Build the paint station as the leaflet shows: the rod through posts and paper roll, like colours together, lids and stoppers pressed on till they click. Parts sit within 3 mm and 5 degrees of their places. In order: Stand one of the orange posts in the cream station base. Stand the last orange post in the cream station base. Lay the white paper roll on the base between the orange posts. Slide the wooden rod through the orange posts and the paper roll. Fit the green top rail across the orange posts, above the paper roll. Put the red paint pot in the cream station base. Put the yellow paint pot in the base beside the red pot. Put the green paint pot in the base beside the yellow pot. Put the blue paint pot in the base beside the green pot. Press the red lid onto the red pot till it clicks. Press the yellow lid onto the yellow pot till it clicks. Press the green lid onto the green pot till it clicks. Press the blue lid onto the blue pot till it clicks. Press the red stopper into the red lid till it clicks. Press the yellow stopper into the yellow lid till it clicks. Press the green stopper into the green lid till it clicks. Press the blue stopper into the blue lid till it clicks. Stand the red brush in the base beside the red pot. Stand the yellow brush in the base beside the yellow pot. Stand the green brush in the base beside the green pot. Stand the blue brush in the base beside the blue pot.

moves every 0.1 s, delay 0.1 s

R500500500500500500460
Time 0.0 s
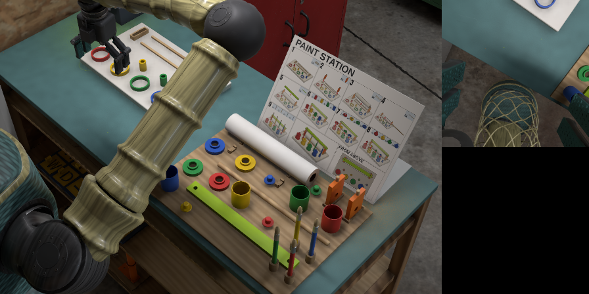C547 R423776584500600500586500449112e504690501

R506500493500500500460
R515500482500500500460
R525499471500499500460
R531499463500499500462
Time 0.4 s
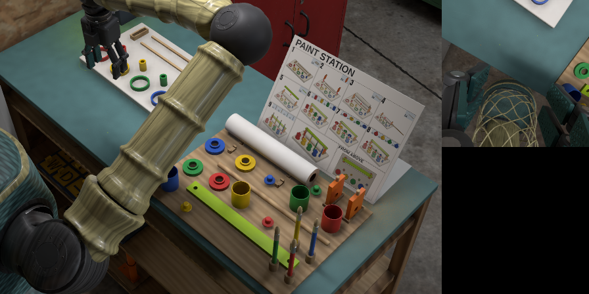C547 R427777579500600501586500449064e507690497

R534499459500499500500
R535500458
R535499459499499500500
R535499459
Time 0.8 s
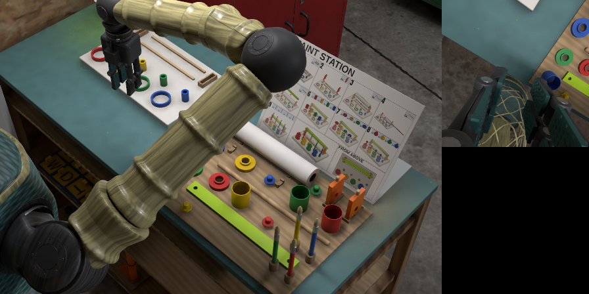C547 R443776560500600501587501450032e524691475

R535500458499499500500
R535500458499498500500
R535499459
R535500459499499499500
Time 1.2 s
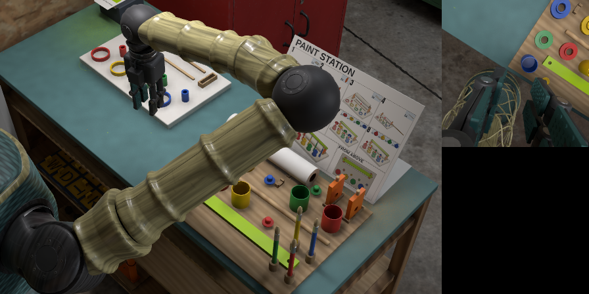C547 R456776544499600501588501452032e534694458

R535500459
R535499459499499500500
R535499459499499500500
R535500458499499499500
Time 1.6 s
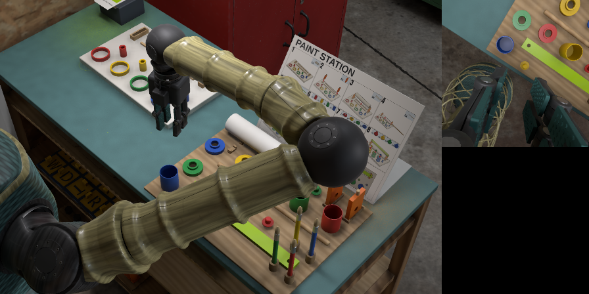C547 R473776524499600501588501453032e545704428

R535500459499499499500
R535499459499499499500
R535499459499499499500
R535499459499499500500
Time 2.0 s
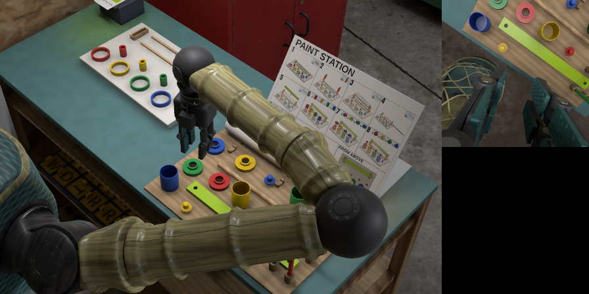C547 R488776506500600501589501455032e549717401

R535500459499499500500
R535500459499499499500
R535499459499498499500
R535499459
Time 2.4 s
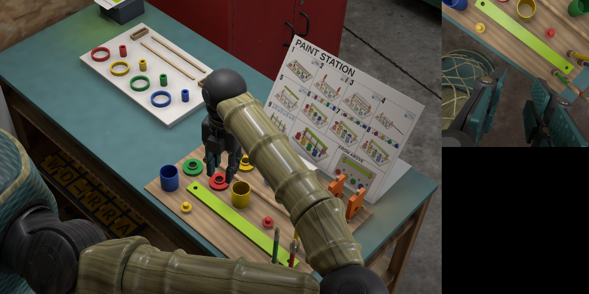C547 R501776490499600501590501456032e548731382

R535499459499499499500
R536500459
R536500459499499499500
R535499459
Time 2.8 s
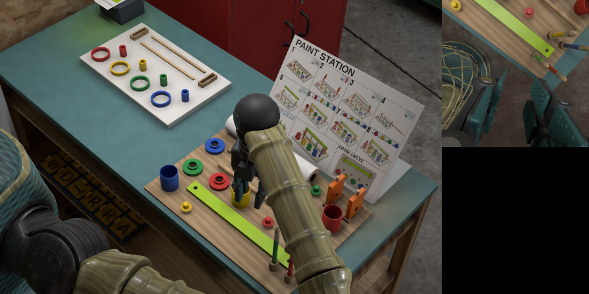C547 R516777472499600501591501458032e543754362

R530499465
R522499475498499499500
R515499483e491508487
R508499491
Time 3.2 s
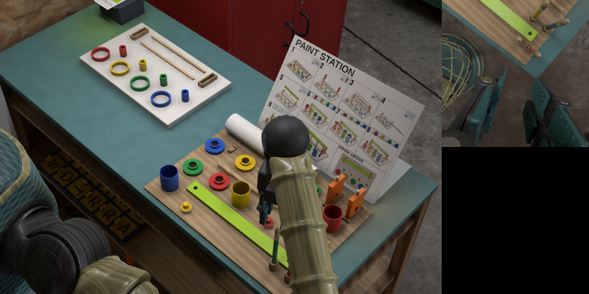C547 R529777458499600501591501459032e535772350

hold
hold
hold
R500499500
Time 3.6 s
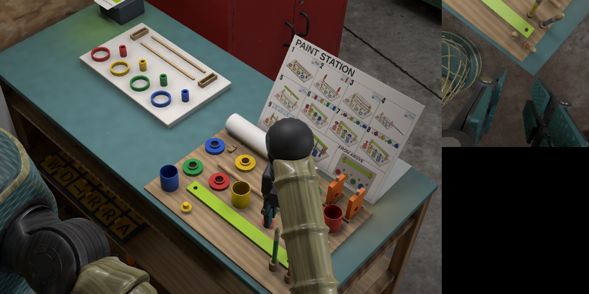C547 R529777457500600500591500459032e534772349

hold
hold
R499499501
hold
R499499500
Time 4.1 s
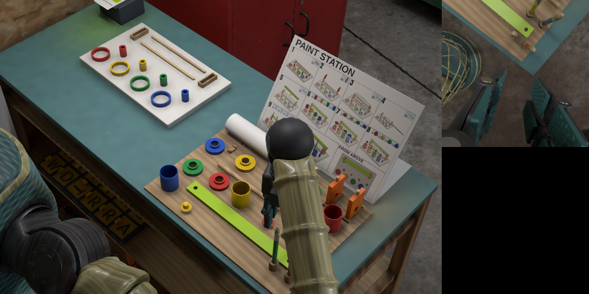C547 R529776457500600500591500459032e535771349

hold
hold
B500500502
B501500508
B501500517
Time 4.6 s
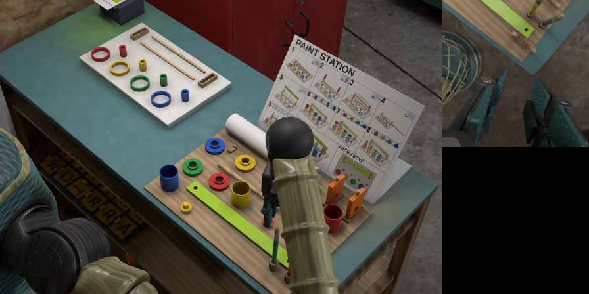C547 R529776457500600500591500459032e535771349

B501500526
R499499502 B502500535
B503500543
R499500502 B503500551
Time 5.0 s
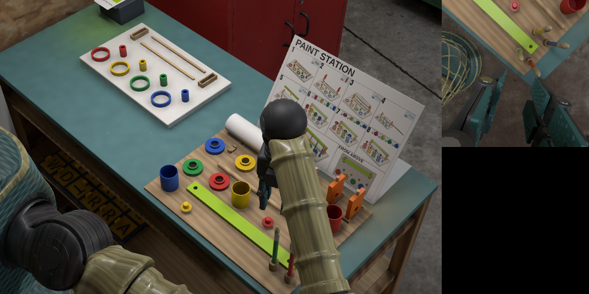C547 R526776475500600500595500469032e543771369

B504500559
R499500501 B504500565
B505500570
B505500574
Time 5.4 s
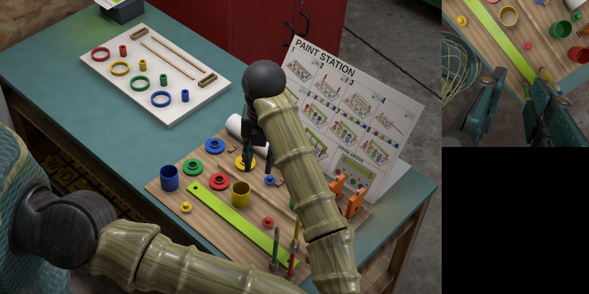C547 R516776506500600500599500487032e553771404

B505500578
R499499500 B505500581
B505500583
B506500583
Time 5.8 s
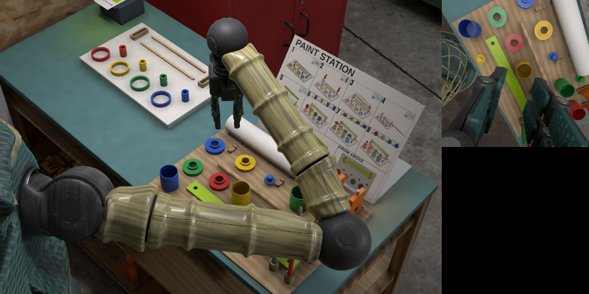C547 R499776536500600500600500508032e556771439

B506500583
B505500581
B505500579
B505500575
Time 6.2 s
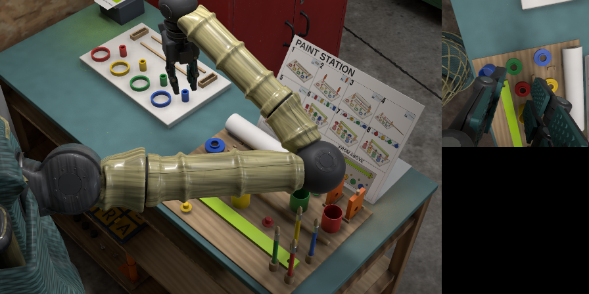C547 R471776567500600500595500532032e550771486

B505500570
B505500565
B504500559
B503500552
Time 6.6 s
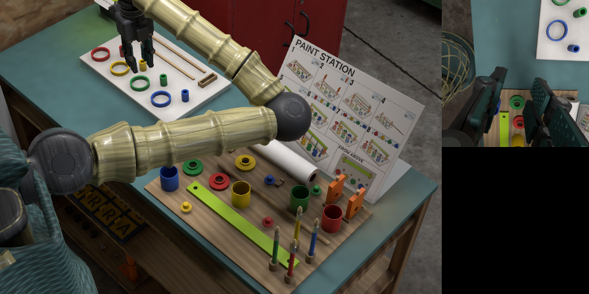C547 R443776586500600500586500551032e536771525

R500499498 B503500544
B503500535
B502500527
R501500499 B501500518
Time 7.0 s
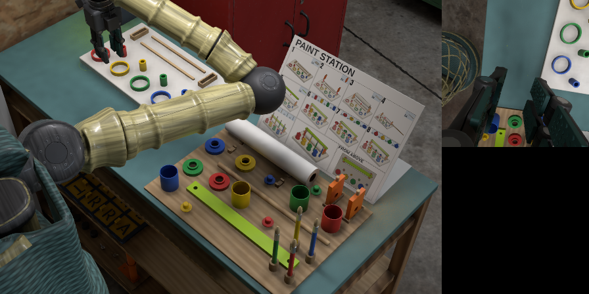C547 R424776595500600500579500561032e523771548

B501500509
R501499499 B504500502
B512500500
B522500500
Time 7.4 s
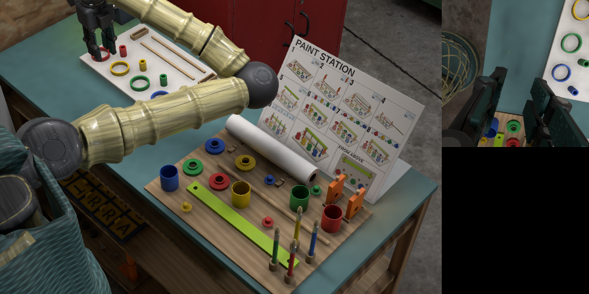C547 R420776597500600500578500563032e519771553

B533500501
B542500502
B550500502
B557500502
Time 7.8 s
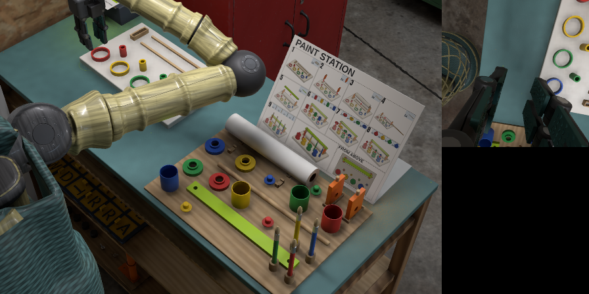C547 R410776612500600500578500563032e508771569

B563500502
B567500502
B569500502
B568500502
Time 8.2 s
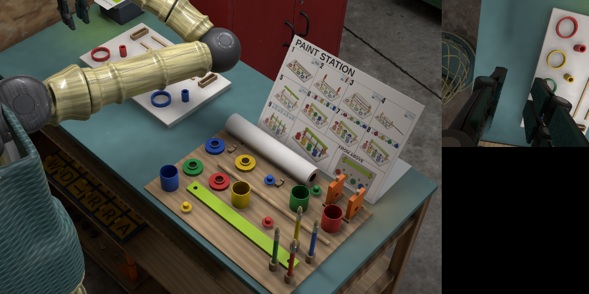C547 R396776633500600500577500563032e497771587

B566500502
B562500502
B556500502
B549500501
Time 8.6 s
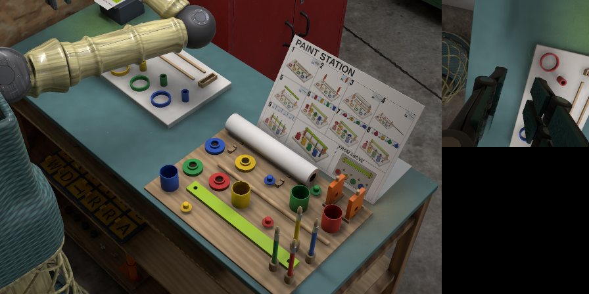C547 R378776659500600500577500564032e477771616

B540500501
B530500501
B520500500
B509500500
